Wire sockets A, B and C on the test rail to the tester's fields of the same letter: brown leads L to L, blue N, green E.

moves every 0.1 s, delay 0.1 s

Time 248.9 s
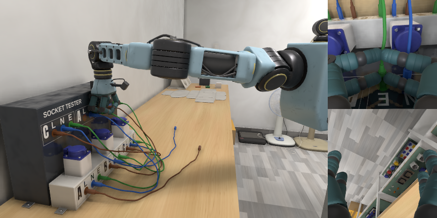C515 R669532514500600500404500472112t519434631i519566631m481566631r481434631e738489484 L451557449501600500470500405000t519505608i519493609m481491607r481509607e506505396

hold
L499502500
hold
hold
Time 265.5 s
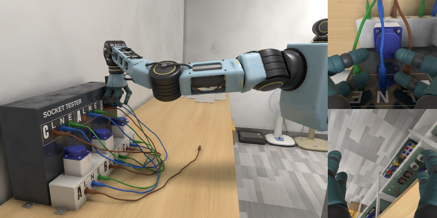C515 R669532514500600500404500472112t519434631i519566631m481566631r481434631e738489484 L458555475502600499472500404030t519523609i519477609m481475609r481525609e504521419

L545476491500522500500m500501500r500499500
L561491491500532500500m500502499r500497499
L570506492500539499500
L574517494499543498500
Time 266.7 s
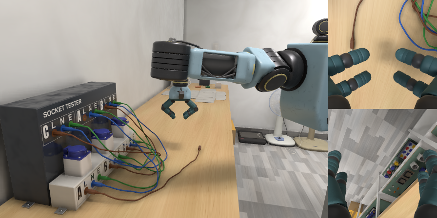C515 R669532514500600500404500472112t519434631i519566631m481566631r481434631e738489484 L519568471499600498400499509030t519523609i519477609m481477609r481523610e506506397

L545542497500532499500
L533538498501524499500
L520529498501515499500
L510516498501508499500
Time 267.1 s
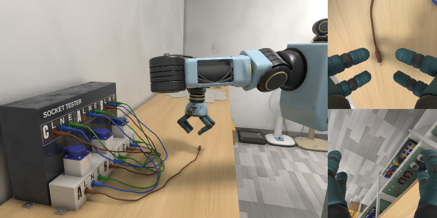C515 R669532514500600500404500472112t519434631i519566631m481566631r481434631e738489484 L534583470499600498410500545030t519523609i519477609m481477609r481523610e504515402

hold
hold
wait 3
L500500500
L499500500
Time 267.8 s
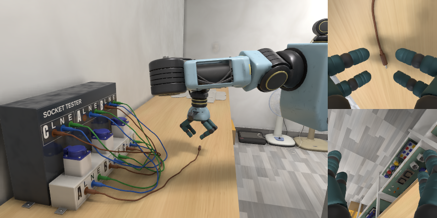C515 R669532514500600500404500472112t519434631i519566631m481566631r481434631e738489484 L535586470500600498413501549030t519523609i519477609m481477609r481523610e504517402

hold
hold
L500500499
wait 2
L503509500500494501500t500495500i500505500m500505500r500495500
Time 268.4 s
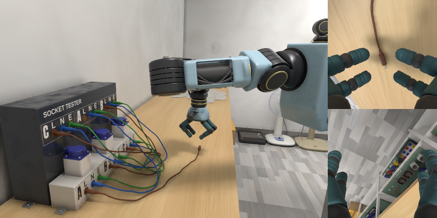C515 R669532514500600500404500472112t519434631i519566631m481566631r481434631e738489484 L535586470500600498413501548030t519523609i519477609m481477609r481523610e504517402

L506519502500488501500
L507528503500482501500t500495500i500505500m500505500r500495500
L507531503500480500500t500498499i500503499m500503499r500497498
L505530502500483500500t500493495i500510494m500510494r500490493
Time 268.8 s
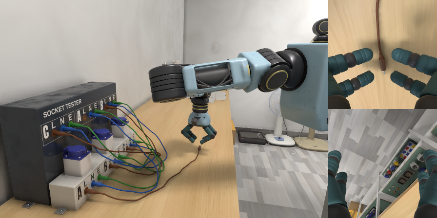C515 R669532514500600500404500472112t519434631i519566631m481566631r481434631e738489484 L537593471499600498406500535020t519518609i519482609m481481609r481519609e504521404

L504527501500490500500t500497498i500504498m500504498r500495497
L502521500t500494497i500508495m500509495r500491495
L501516499t500503503i500497503m500497503r500503504
L500509499t500503503r500504504
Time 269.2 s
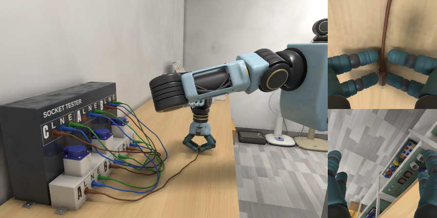C515 R669532514500600500404500472112t519434631i519566631m481566631r481434631e738489484 L538602472500600497403500523008t519513606i519488605m481488605r481511605e505528406

L500504499i500495504
Lm500496503r500504503
L500502499500499500500m500496503r500504503
Lm500496503r500505503
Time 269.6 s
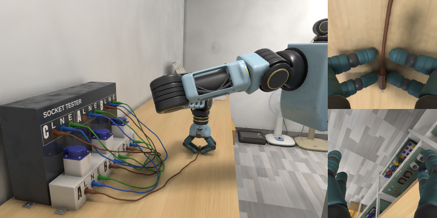C515 R669532514500600500404500472112t519434631i519566631m481566631r481434631e738489484 L538603472499600498403500523014t519515608i519485608m481486607r481514607e505528406

Lt500502501i500498501m500496503
Lt500496501i500504501m500502502r500498502
Lm500503502r500497502
hold
L500502499t500495500i500505500m500504501r500496501
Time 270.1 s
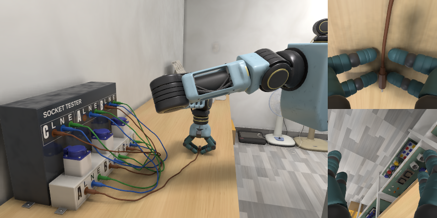C515 R669532514500600500404500472112t519434631i519566631m481566631r481434631e738489484 L538603472499600499403500522010t519513609i519487609m481486608r481514608e505528406

Lt500495500i500505500m500499501r500501501
Lt500495500
Lt500495500i500505500
Lt500495500i500505500
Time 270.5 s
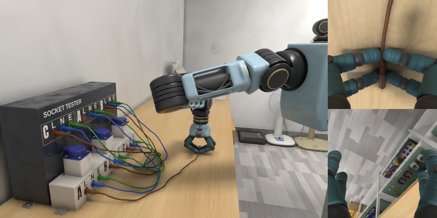C515 R669532514500600500404500472112t519434631i519566631m481566631r481434631e738489484 L538603472500600499403500522000t519508609i519492609m481488608r481512608e505528406

Lt500495500
Lt500498498i500503498m500502499r500498499
Lt500495495i500508493m500508495r500492495
Lt500492492i500513489m500513491r500487491
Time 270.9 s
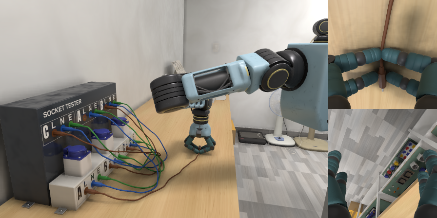C515 R669532514500600500404500472112t519434631i519566631m481566631r481434631e738489484 L538603472499600498403500522000t519506610i519492610m481487609r481513609e505528406

Lt500491493i500514489m500513491r500487491
hold
hold
hold
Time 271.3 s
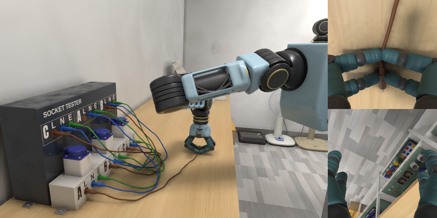C515 R669532514500600500404500472112t519434631i519566631m481566631r481434631e738489484 L538603472500600498403500522000t519506608i519493608m481489607r481510607e505529406

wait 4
L500489499
L499477498
L498461498500495500500
L496451496500489500500
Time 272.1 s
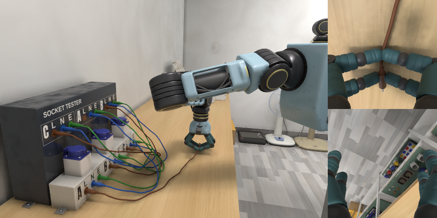C515 R669532514500600500404500472112t519434631i519566631m481566631r481434631e738489484 L537599472500600498402500522000t519506609i519494608m481489607r481510607e505527406

L486443490500482500500
L474441484500477500500
L461444477500473500500t500491493
L453451471501469500500
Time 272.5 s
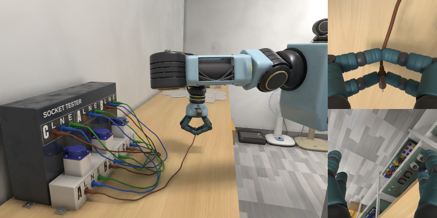C515 R669532514500600500404500472112t519434631i519566631m481566631r481434631e738489484 L531579468500600498400500500000t519506609i519494608m481489607r481510607e505513400

L447457468501467500500e530437457
L443462466501465500500e532454461
L441466465500465500500
L439470464500464500500
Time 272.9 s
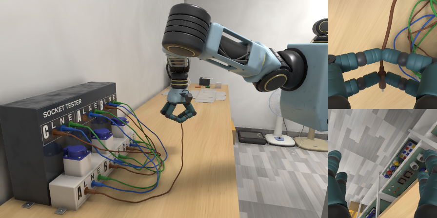C515 R669532514500600500404500472112t519434631i519566631m481566631r481434631e738489484 L513565457500600500408500461000t519506609i519494608m481489607r481510607e514490385

L438473463500465501500
L438475463500465501500
L438478462500466501500
L437482462500468501500
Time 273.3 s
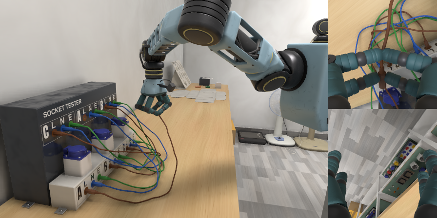C515 R669532514500600500404500472112t519434631i519566631m481566631r481434631e738489484 L491555445500600501433501426000t519506609i519494608m481489607r481510607e522483377

L437489463499471501500
L438496465499474501500
L445504473499479501500
L453511481499485502500
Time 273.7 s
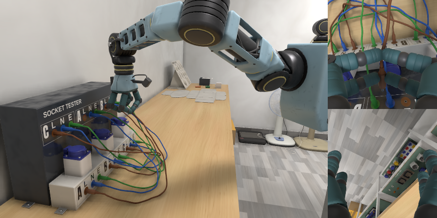C515 R669532514500600500404500472112t519434631i519566631m481566631r481434631e738489484 L469551432501600501462501407000t519506609i519494608m481489607r481510607e522483377

L466515491499491502500
L478516497
L489511500
hold
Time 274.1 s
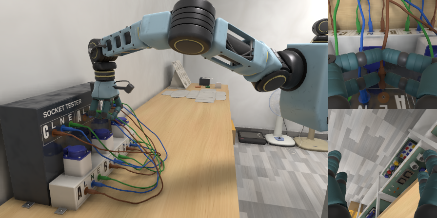C515 R669532514500600500404500472112t519434631i519566631m481566631r481434631e738489484 L457556429500600501473501404000t519506609i519494608m481489607r481510607e517488382

L500501500
hold
hold
hold
hold
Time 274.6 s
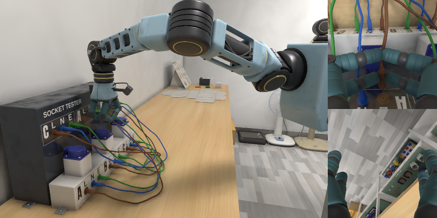C515 R669532514500600500404500472112t519434631i519566631m481566631r481434631e738489484 L456557429499600500472500404000t519506609i519494609m481489607r481510607e516488382

hold
L502499500
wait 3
L497499500500500498500
L492499500499499497500
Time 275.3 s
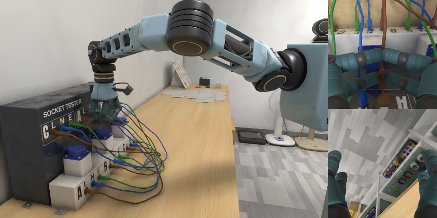C515 R669532514500600500404500472112t519434631i519566631m481566631r481434631e738489484 L456557430499600500472500404000t519506609i519494609m481489607r481510607e516488382

L489499501499499497500
L489499501
L491499501500500499500
L494499501
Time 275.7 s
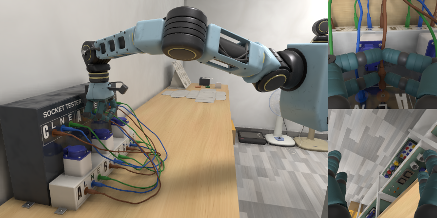C515 R669532514500600500404500472112t519434631i519566631m481566631r481434631e738489484 L453557430502600499473500404000t519506609i519494609m481489607r481510607e513492386

L496499501
L496499501
L496499500
L496499500
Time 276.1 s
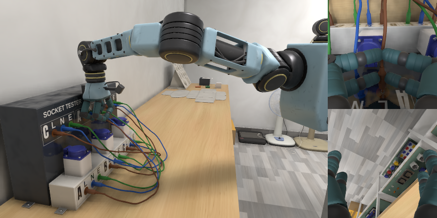C515 R669532514500600500404500472112t519434631i519566631m481566631r481434631e738489484 L450557431503600499473500404000t519506609i519494609m481489607r481510607e512493387

hold
hold
hold
Lt500489491i500515487m500514489r500486489
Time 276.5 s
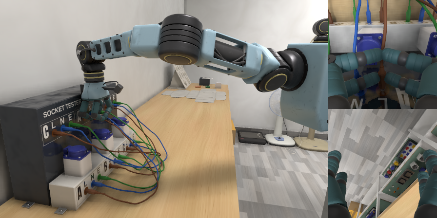C515 R669532514500600500404500472112t519434631i519566631m481566631r481434631e738489484 L450557431503600499473500404000t519506609i519494609m481489607r481510607e511494388

Lt500486486i500520479m500520482r500481482
L499500500t500485485i500521477m500520480r500480480
L497500500
L495501500
L494501501
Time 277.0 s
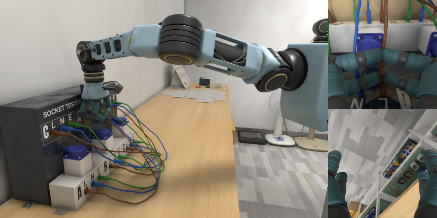C515 R669532514500600500404500472112t519434631i519566631m481566631r481434631e738489484 L449557431503600499473500404000t519506609i519494608m481490607r481510607e511495388

L494501501
L493501501
L492501501
L492502501
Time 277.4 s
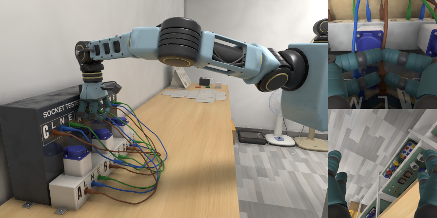C515 R670532514500600500404500472112t519434631i519566631m481566631r481434631e738489484 L448557431503600499473500404000t519506609i519494608m481490607r481510607e510496390

L493502501
L494501501
hold
hold
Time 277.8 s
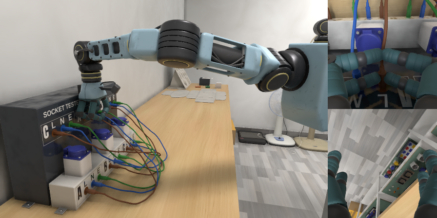C515 R670532514500600500404500472112t519434631i519566631m481566631r481434631e738489484 L447557431502600499473500404000t519506609i519494608m481490607r481510607e509497391

L498501500
L501501499
L504501498
L505500498
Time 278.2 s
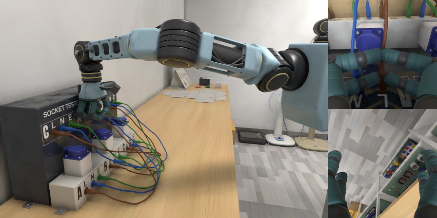C515 R669532514500600500404500472112t519434631i519566631m481566631r481434631e738489484 L447557431502600499473500404000t519506609i519494608m481490607r481510607e510496390

L502500499
L499500500
hold
L499501500
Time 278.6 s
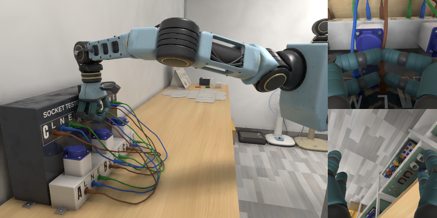C515 R669532514500600500404500472112t519434631i519566631m481566631r481434631e738489484 L447557431503600499473500404000t519506609i519494608m481490607r481510607e510496390

hold
hold
L500501499t500485486i500521478m500519482r500481482
L502499499t500494502i500513497m500512499r500488499
L503491498t500520520i500481521m500482522r500518522e502493499
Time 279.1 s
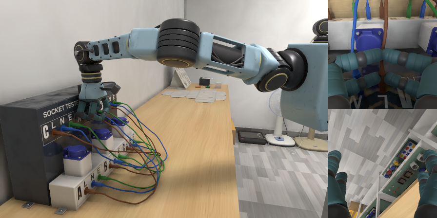C515 R669532514500600500404500472112t519434631i519566631m481566631r481434631e738489484 L447557431502600499473500404000t519506609i519494609m481490607r481510607e510496390

L507482498t500547522i500452522m500456524r500544524e505488497
L517475496500500501500t500552515i500448516m500453518r500547518
L529471495501500502500t500537504i500459506m500456506r500539506
L547473498502500505500t500515499m500454497r500519500
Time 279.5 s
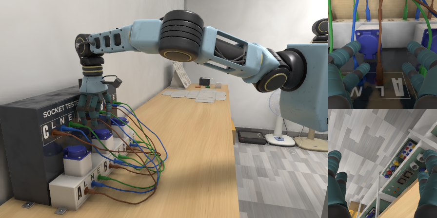C515 R668532514501600500404501472112t519434631i519566631m481566631r481434631e738489484 L450551429501600499474500403079t519550632i519455632m481469631r481547632e512492388

L562477500502499506500m500457492r500507499
L570482500502499508500m500487497
L573486501503499508500i500499500m500506501e544486459
L572488502503499508500m500513504e538505459
